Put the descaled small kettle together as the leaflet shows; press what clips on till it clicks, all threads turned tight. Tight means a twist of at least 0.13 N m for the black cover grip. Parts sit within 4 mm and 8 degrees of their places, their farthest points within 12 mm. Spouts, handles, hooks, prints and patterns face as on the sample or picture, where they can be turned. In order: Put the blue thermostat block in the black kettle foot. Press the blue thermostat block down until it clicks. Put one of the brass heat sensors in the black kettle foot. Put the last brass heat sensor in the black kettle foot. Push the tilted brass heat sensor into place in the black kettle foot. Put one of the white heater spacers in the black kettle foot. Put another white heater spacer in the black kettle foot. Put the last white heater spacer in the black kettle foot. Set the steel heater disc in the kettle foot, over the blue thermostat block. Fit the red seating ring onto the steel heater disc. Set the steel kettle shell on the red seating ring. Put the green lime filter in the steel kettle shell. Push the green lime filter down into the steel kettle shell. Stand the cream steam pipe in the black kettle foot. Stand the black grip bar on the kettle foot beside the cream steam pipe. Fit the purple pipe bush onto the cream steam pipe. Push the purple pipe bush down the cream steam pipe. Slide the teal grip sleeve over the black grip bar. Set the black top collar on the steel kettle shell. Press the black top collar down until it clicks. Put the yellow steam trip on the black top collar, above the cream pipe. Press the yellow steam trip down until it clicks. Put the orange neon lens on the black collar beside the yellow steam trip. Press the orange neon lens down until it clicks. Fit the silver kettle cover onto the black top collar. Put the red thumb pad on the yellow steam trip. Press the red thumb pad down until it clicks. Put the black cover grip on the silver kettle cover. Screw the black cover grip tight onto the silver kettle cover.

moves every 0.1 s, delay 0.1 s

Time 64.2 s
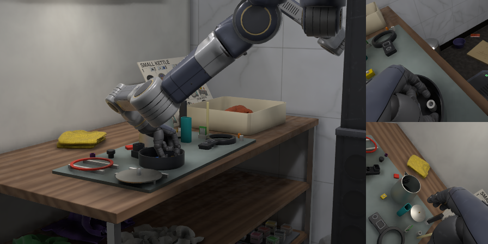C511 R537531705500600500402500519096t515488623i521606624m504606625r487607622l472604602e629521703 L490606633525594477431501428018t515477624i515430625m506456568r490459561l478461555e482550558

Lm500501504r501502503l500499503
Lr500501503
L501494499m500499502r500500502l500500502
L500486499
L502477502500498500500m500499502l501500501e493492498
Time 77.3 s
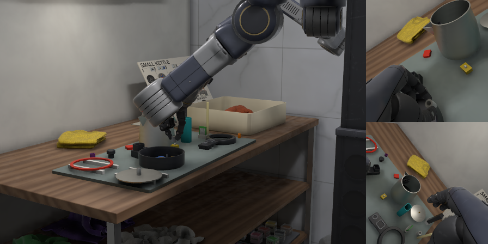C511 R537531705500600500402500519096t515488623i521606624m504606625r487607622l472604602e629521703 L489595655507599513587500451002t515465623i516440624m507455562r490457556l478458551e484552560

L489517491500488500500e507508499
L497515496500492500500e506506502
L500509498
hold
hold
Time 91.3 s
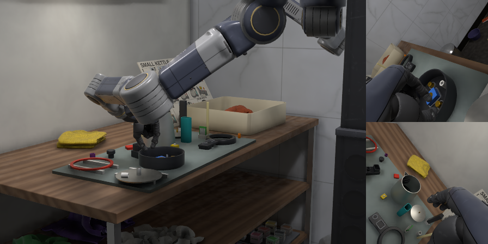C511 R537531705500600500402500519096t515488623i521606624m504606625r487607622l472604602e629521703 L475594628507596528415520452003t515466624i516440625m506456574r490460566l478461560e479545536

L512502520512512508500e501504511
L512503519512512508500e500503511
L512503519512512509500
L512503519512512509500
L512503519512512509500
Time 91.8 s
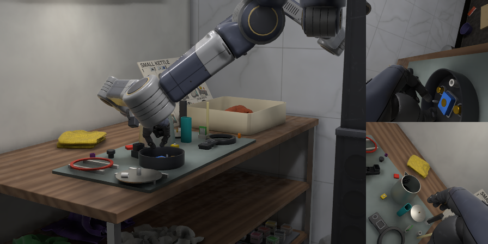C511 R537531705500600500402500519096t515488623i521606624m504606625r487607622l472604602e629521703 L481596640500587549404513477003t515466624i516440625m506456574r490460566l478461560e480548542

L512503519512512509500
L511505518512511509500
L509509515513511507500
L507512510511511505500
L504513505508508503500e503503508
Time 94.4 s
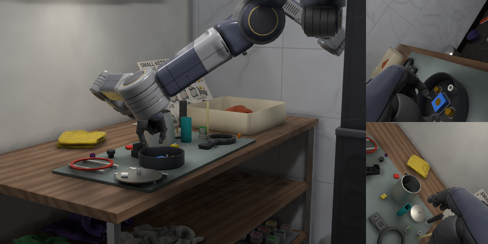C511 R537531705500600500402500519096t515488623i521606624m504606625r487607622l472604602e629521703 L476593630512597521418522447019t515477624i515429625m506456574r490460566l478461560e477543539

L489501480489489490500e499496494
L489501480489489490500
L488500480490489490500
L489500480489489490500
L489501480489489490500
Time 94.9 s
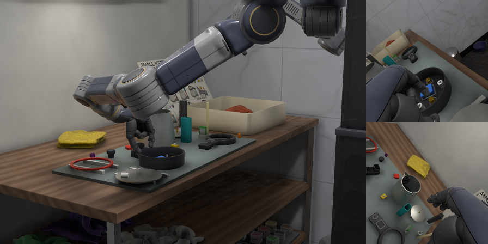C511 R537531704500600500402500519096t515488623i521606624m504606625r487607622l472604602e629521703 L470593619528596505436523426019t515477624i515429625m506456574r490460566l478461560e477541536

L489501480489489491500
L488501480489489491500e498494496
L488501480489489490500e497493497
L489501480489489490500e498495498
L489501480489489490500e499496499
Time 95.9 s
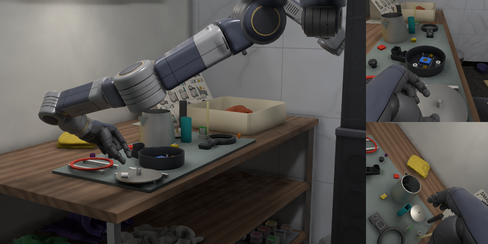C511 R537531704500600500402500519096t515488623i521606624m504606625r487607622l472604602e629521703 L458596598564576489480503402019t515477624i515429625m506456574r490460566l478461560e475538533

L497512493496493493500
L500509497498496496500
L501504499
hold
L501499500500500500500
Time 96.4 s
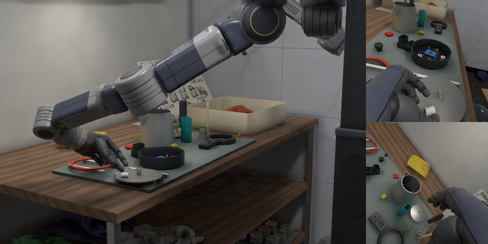C511 R537531704500600500402500519096t515488623i521606624m504606625r487607622l472604602e629521703 L457599596570571491488500401019t515477624i515429625m506456574r490460566l478461560e476540535

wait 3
L501503499t500497500i500503500
L501507499l500500499
L501510499t500493499i501507499m500500498r500500498l501500498
L501511499t500499500i500501500m499500500r499500500l501500500
L501510499t500496499i500505499m500500499r500500499l501500500
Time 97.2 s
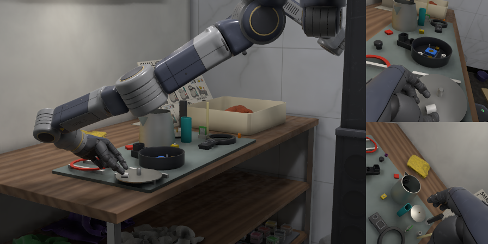C511 R537531704500600500402500519096t515488623i521606624m504606625r487607622l472604602e629521703 L457603596570571491487500401012t515473624i516434625m507456573r490460565l479461559e476541538

L501508499t500500501i500499501m500500501r500500501l500500501
Lt500498500i500503500
Lt501494499i501506499m500500498r500500498l500500498
Lt500501500i499498500m500500501r500500501l500500501
Li499495501m500500501r500500501l500500501
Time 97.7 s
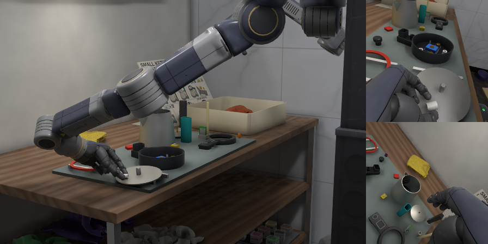C511 R537531704500600500402500519096t515488623i521606624m504606625r487607622l472604602e629521703 L457605596570571491487500401006t516469623i516439625m506456573r490460565l479461558e476542539

Li498493501
L501500499i499494501
hold
hold
L501500499501499500500
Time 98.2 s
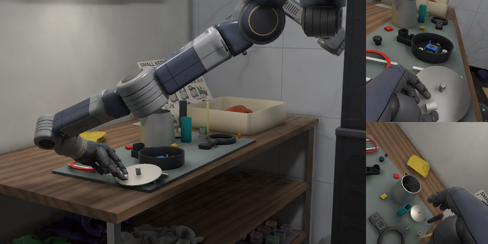C511 R537531704500600500402500519096t515488623i521606624m504606625r487607622l472604602e629521703 L457606596570571491487500401012t515472624i515434625m506456574r490460566l478461560e476542539

L500501498505499497500i499496500
L499503496509500495500
L500503496510501494500
L501502497508500495500
L502500498i499499501
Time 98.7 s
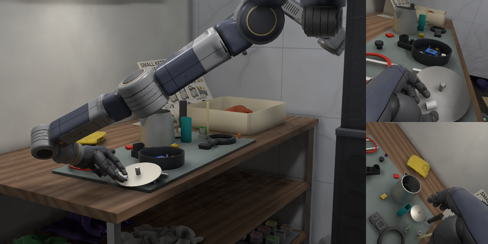C511 R537531704500600500402500519096t515488623i521606624m504606625r487607622l472604602e629521703 L457607595575566500488513402013t515473624i515432625m506456574r490460566l478461560e476543550

L503499499502500499500
Li499499500
Li499500500
Li500501500
hold
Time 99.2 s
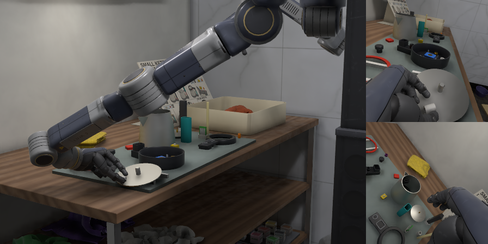C511 R537531704500600500402500519096t515488623i521606624m504606625r487607622l472604602e629521703 L457606595576565502489516402014t515473624i514432626m506456574r490460566l478461560e476543551

Li500501500
Li500501500
Li500502500
hold
hold
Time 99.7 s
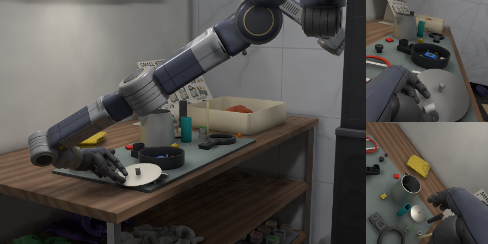C511 R537531704500600500402500519096t515488623i521606624m504606625r487607622l472604602e629521703 L457606595576565502489516402013t515473624i515433626m506456574r490460566l478461560e476543551

hold
Li500501499
hold
hold
hold
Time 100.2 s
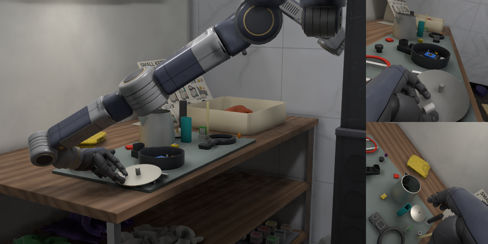C511 R537531704500600500402500519096t515488623i521606624m504606625r487607622l472604602e629521703 L457607595576565502489516402012t515473624i515435625m506456574r490460566l478461560e476543551

L501499499497495501500
L501499498495490501500
L500498497495487500500e509505460
L499500497496486499500i499499501
L498500498498486498500
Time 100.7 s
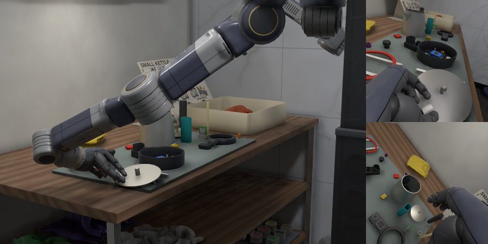C511 R537531704500600500402500519096t515488623i521606624m504606625r487607622l472604602e629521703 L457606594575565509503509400012t515473624i515435625m506456574r490460566l478461560e480546534

L499500499499491498500
Li500499500
Li500498500
hold
hold
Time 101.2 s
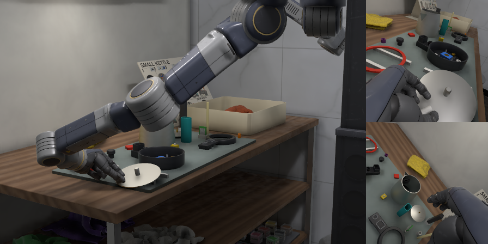C511 R537531704500600500402500519096t515488623i521606624m504606625r487607622l472604602e629521703 L456607594575564516514508401012t515473624i515434625m506456574r490460566l478461560e482547530

hold
hold
hold
Li499499500
hold
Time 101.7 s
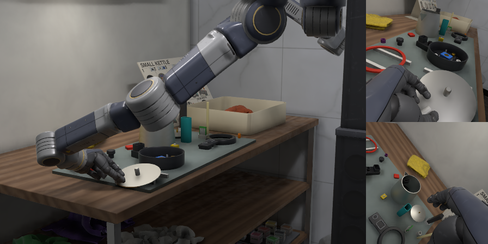C511 R537531704500600500402500519096t515488623i521606624m504606625r487607622l472604602e629521703 L456607594575564516514508401013t515473624i515434625m506456574r490460566l478461560e482547530

hold
L501499500
L501498500
L501496500
L501495500i500499500
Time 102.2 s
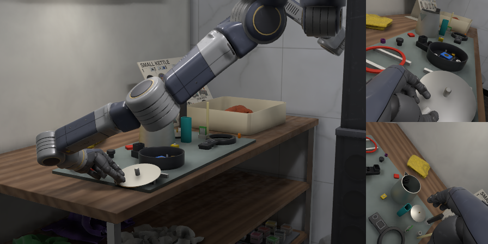C511 R537531704500600500402500519096t515488623i521606624m504606625r487607622l472604602e629521703 L456606595575564516514508401013t515473624i515434625m506456574r490460566l478461560e482547530

L501495500
L500495500i500501500
L500495499
L501496499
hold
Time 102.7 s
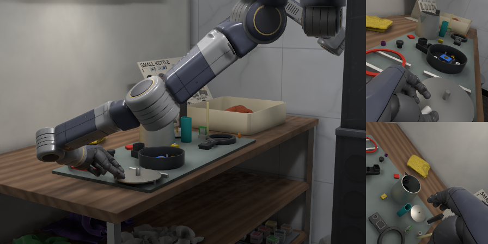C511 R537531704500600500402500519096t515488623i521606624m504606625r487607622l472604602e629521703 L456604595575564516514508401012t515473624i515434625m506456574r490460566l478461560e482547529

hold
L501499500
hold
hold
L501499499
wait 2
L502499499
hold
L501499499
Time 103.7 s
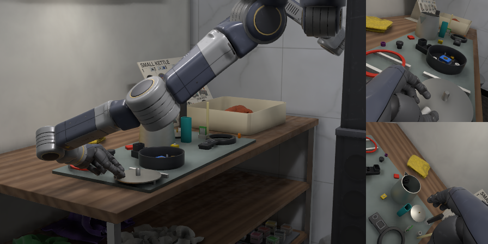C511 R537531704500600500402500519096t515488623i521606624m504606625r487607622l472604602e629521703 L456603595575564516514508401012t515473624i515434625m506456574r490460566l478461560e482547528

hold
L500497499500499501500t500504500i500496500
L501493498500497501500
L501492496499494501500i500497500
L499495495498490501500
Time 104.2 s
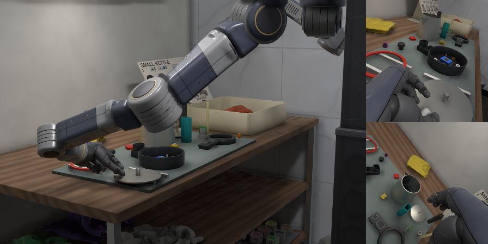C511 R537531704500600500402500519096t515488623i521606624m504606625r487607622l472604602e629521703 L456601594574565519519507402018t515476624i515430625m506456574r490460566l478461560e485547524

L498498495497486501500e515503477
L498499494497484501500e518504475
L498498494497483501500e521506476
L498498495497483502500e522506479
L498499495497484502500e522505481
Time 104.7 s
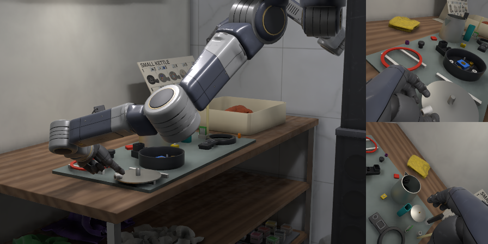C511 R537531704500600500402500519096t515488623i521606624m504606625r487607622l472604602e629521703 L454600592564568535546502411018t515476624i515430625m506456574r490460566l478461560e495550511

L499499495498485501500e521505484
L499498496498487501500
L499498497499491501500
L500499498499495501500
hold
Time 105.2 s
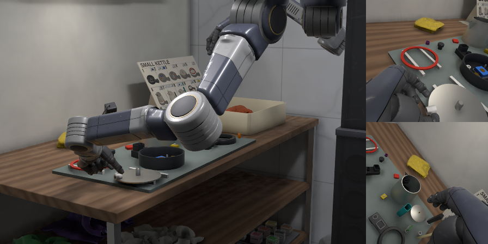C511 R537531704500600500402500519096t515488623i521606624m504606625r487607622l472604602e629521703 L453600591554571545564501423018t515476624i515430626m506456574r490460566l478461560e504552504

hold
hold
L501504500t500498500i500503500
L501510500t501494499i501507498m500500498r500500498l500500498
L501512500t500499500i500502500m499500500r500500499l501500500
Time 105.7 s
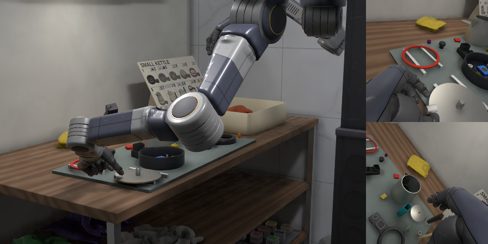C511 R537531704500600500402500519096t515488623i521606624m504606625r487607622l472604602e629521703 L453602591554571545564500423014t515474624i515433625m506456574r490460566l478461560e504553505

L501510500t500496499i500504499m500500499r500500499l501500499
L501506499t500501500i500499500m500500501r500500501l500500501
Lt500501501i500498501
hold
hold
Lt500496500i500505500
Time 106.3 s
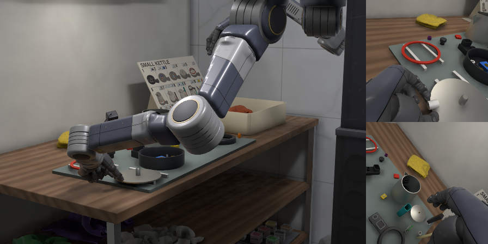C511 R537531704500600500402500519096t515488623i521606624m504606625r487607622l472604602e629521703 L453605591554571545564500423015t515474625i516432626m506456574r490460566l478461560e504554506

Lt500494500i500507500
Li500507500
Lt499495500i500507500
Lt500495500i501507500
Lt500495500i501507500
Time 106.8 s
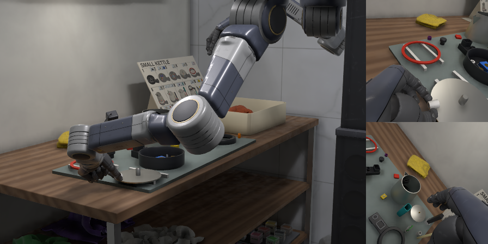C511 R537531704500600500402500519096t515488623i521606624m504606625r487607622l472604602e629521703 L453605591554571545564500423004t515467625i516441627m506456574r490460566l478461560e504554506

Lt500497499i501505498
Lt501493497i502509496m500500498r500500498l501500498
Lt501488496i502513495m500500497r500500497
Li502512496m500500497r500500497l501500497
Lt501487496m500500497r500500497
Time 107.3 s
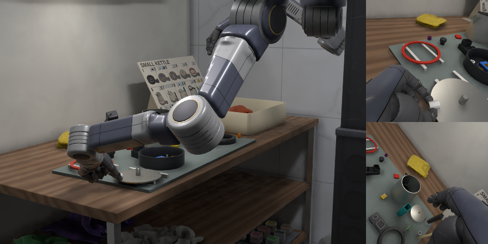C511 R537531704500600500402500519096t515488623i521606624m504606625r487607622l472604602e629521703 L453605591554571545564500423002t515467624i516443626m506456571r490460563l479461558e504554506

Lt502487496m500500497r500500497l501500497
Lm500500497r500500497
hold
Lt502488497m500500497r500499497l500500498
L501498500
L500493500500501501500
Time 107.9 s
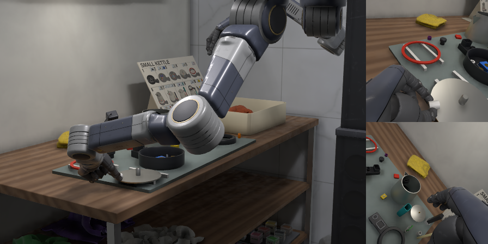C511 R537531704500600500402500519096t515488623i521606624m504606625r487607622l472604602e629521703 L453605591554571545564500423002t515467624i517443626m506456567r490460559l479461554e504554506

L500487500499503503500t503488496m500500497r500499498l500499498
L502483503498508506500e489488496
L505483507497512508500
L508487512497515510500m500499499r499499499l500499499
L510492516499515512500
